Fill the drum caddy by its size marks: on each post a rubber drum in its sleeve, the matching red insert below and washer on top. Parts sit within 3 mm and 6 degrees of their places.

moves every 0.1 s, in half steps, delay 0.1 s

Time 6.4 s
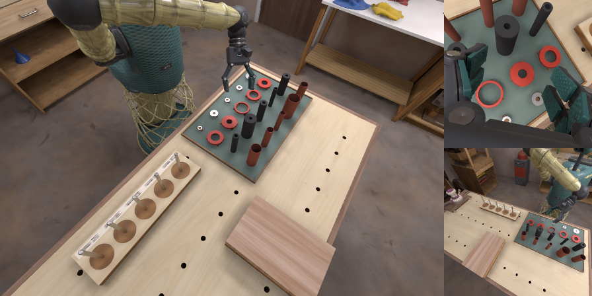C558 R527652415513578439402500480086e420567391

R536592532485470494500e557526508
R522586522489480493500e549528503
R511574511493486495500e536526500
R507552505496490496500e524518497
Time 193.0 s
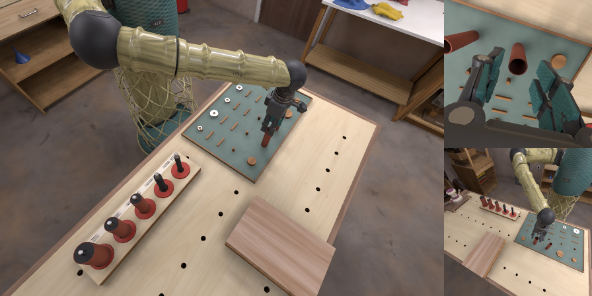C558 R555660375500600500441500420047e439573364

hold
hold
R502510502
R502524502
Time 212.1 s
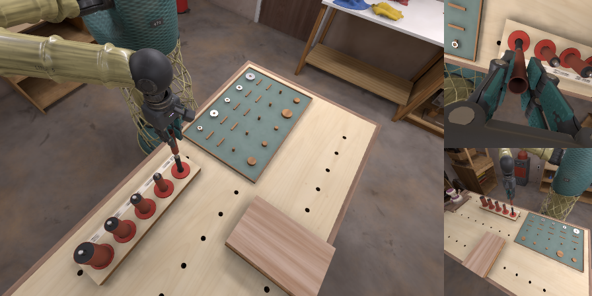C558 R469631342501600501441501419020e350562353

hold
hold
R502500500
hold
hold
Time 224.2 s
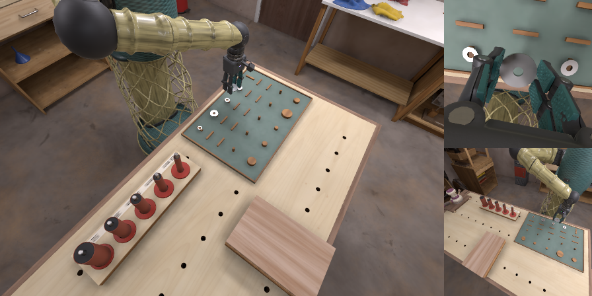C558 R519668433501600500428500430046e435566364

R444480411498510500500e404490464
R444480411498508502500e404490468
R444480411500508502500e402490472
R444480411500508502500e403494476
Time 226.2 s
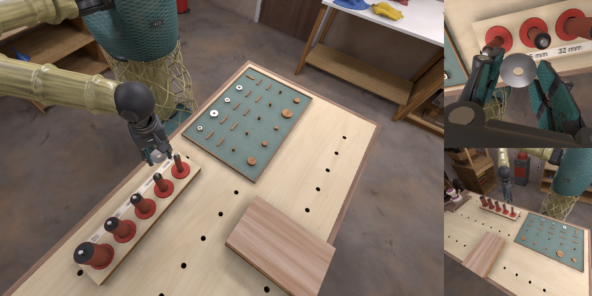C558 R456646333501600500409500458047e340568354

R446478411500510500500e465506510
R446480411498508502500e473510507
R446480413498508502500
R446480413498508502500
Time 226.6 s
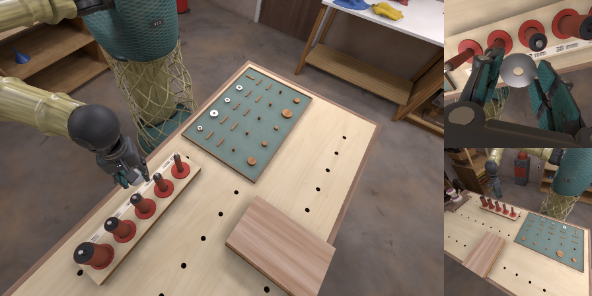C558 R444642313501600500407501464047e332571356

R444478411498510500500
R444478411498510500500e488506503
R446480411498508500500e494508501
R446486411498510502500e504504498
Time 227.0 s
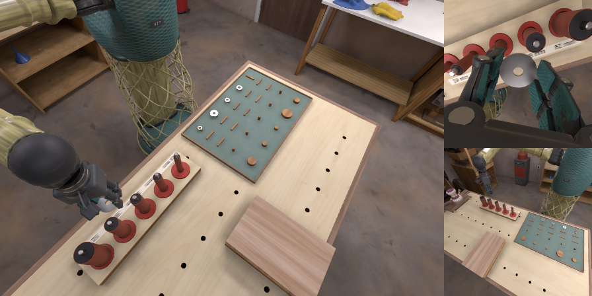C558 R431637293501600500404501471047e329572357

R446496411498512502500e510504495
R449516415498512500500e511510493
R454536424498512500500e513516491
R468552447496510502500e511522491
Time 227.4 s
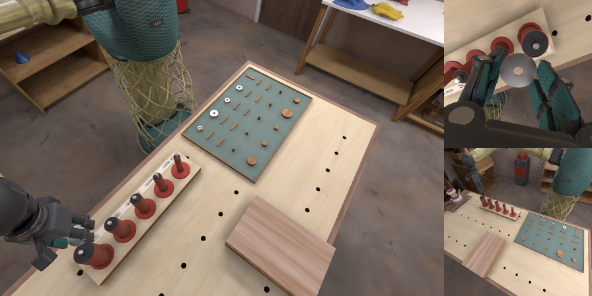C558 R418639274501600501402501479047e330573356

R485558471496508500500
R495544488498504500500
R500526498498502500500
R504514504
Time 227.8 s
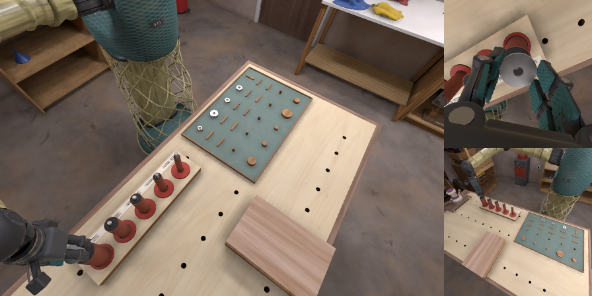C558 R415649267500600500401500484047e332577354

R502508504
R502502502
hold
hold
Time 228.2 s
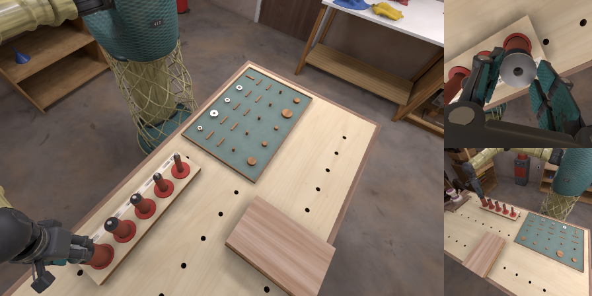C558 R415651267500600499401500484047e332578354

hold
hold
hold
R500498504
R500496504
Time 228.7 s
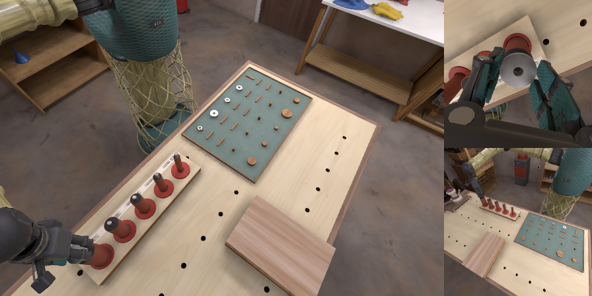C558 R415651267500600499401500484047e332578354

R500496504
hold
hold
hold
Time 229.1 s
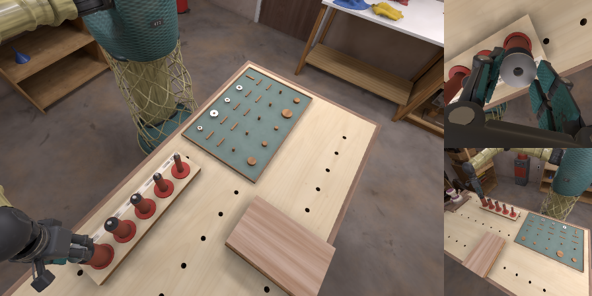C558 R415651268500600499401500484047e332578354

R502504502
R502510502502500500500
R502512502
R502512502
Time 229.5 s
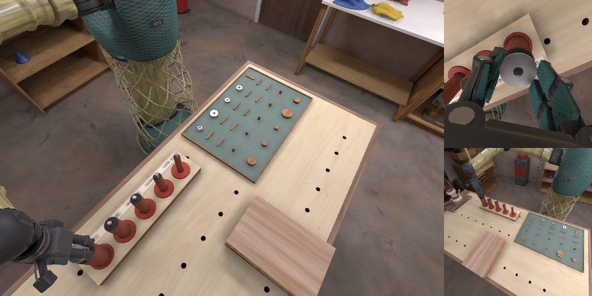C558 R415653268500600500401500484047e332578354

R500514502
R500516502
R500518502
R502516502
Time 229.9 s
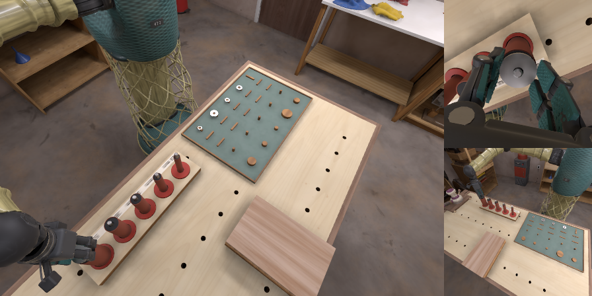C558 R415657268500600500401500484046e333579353

R500508502
hold
hold
hold
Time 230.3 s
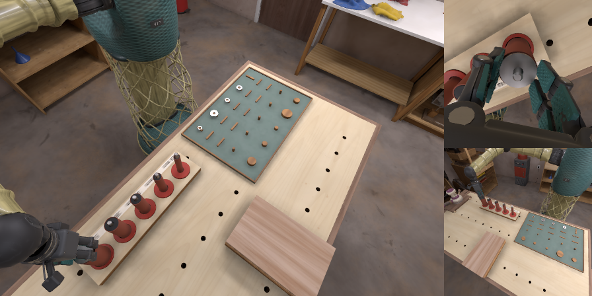C558 R415658268500600500401500484046e333580353

R502500502500502500510
hold
hold
hold
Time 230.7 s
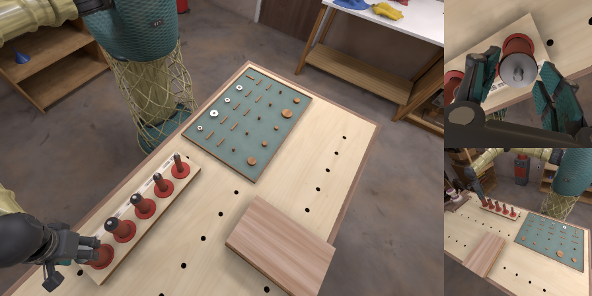C558 R415659268500600500401500485057e333580353

R500496502
R500484502
R502468504500498500500
R507442511498494500500e492486505
R514424523498492500497e489482507
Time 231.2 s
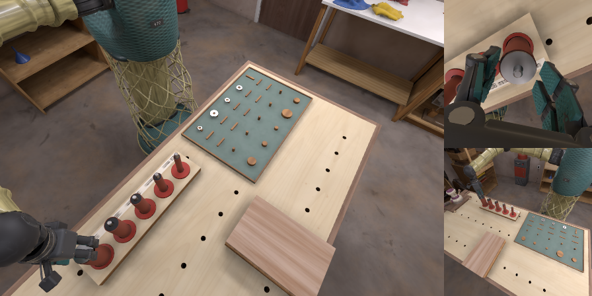C558 R415655268500600500401500485057e332579354

R530436551500488500500e487478509
R547460579500486500500e485482510
R556484593500486502500e487490507
R556500595502488502500e496494502
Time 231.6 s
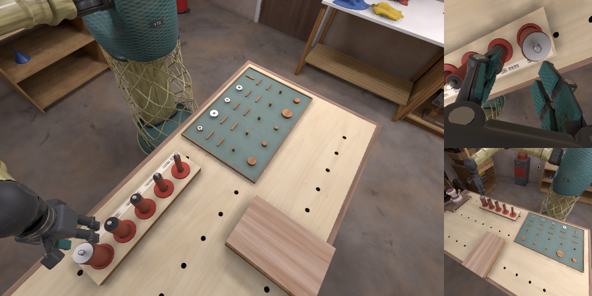C558 R421643279501600499403500476054e329575356

R555508597502488500500e496496502
R555510597502488500500e498496502
R557508599502488500500e504496500
R559508598502488500500
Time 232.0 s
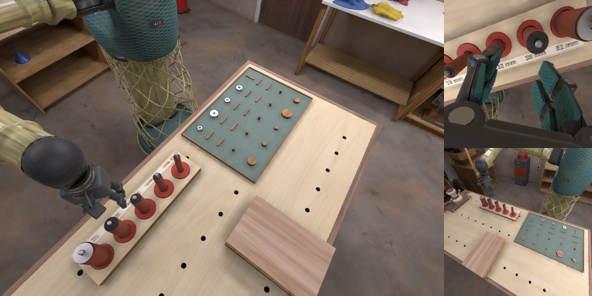C558 R433644300500600499406499467054e328573357

R559508598502488500500
R559510598502488500500e521490494
R559510596502488500500e527494491
R559510596502488500500e533492490
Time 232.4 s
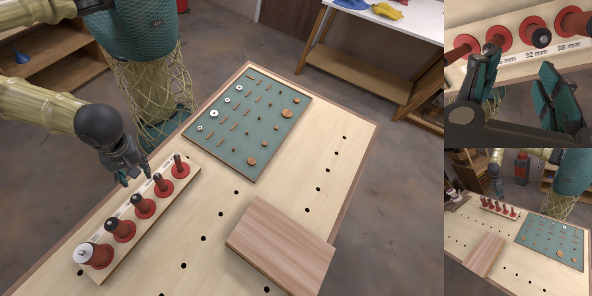C558 R446645321500600499409499459054e332571356

R557510597502488500500e537488490
R557510599502488500500e543486489
R557508597502488498500e549484491
R557508597502488498500e555486490
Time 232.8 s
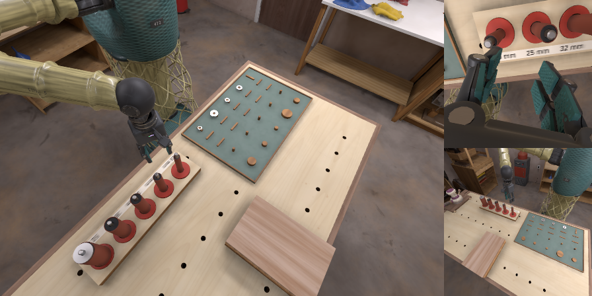C558 R458648342499600499413499451054e340568353

R556508595500488500500e561486489
R559510596500488500500e569482491
R557510599502488500500e572486492
R557508597502488500500e578488494
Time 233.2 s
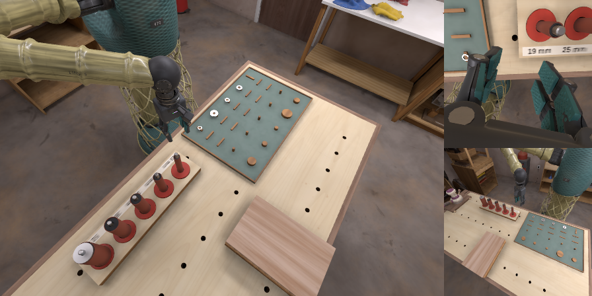C558 R470650363500600499418499443054e354564351

R557508597502488500500e580486495
R557508597502488498500e584486499
R556514595502488498500e587490501
R554520593500488500500e593496502
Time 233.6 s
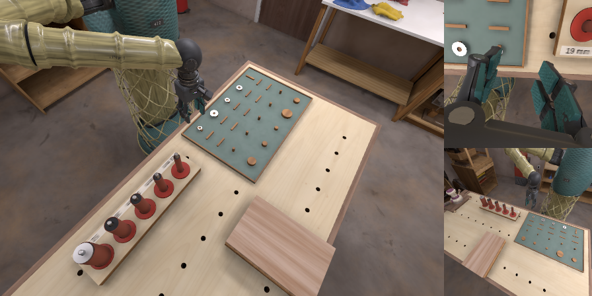C558 R483652385500600499424499435054e373561351

R552532591500486500500e597504506
R552546587502484500500e597512506
R544562574502484500500e589524505
R537576560502484498500e579536504
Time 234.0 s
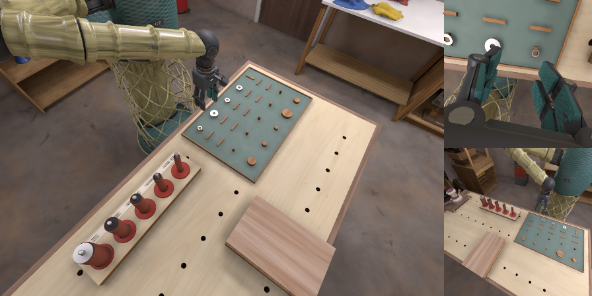C558 R494659405499600499431499427054e395561352

R523588544502486498500e564548501
R515584525500490498500e548550499
R507564511500492498500e526536497
R500540504e510524497
